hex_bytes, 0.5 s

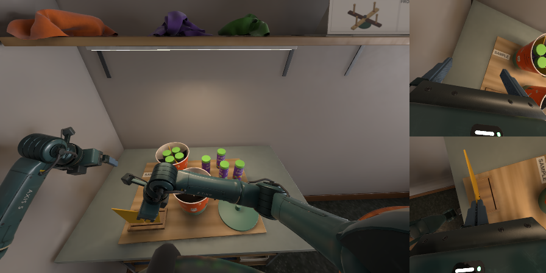R -200 478 228, -46 89 3, -2 -4 100, 2. L -402 400 356, -9 86 50, 98 -1 19, 110. Base. Camera 627, 0 59 80, 100 0 0

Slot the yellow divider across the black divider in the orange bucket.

8B591133B5817E9D65FFF800800800800800800000800800800
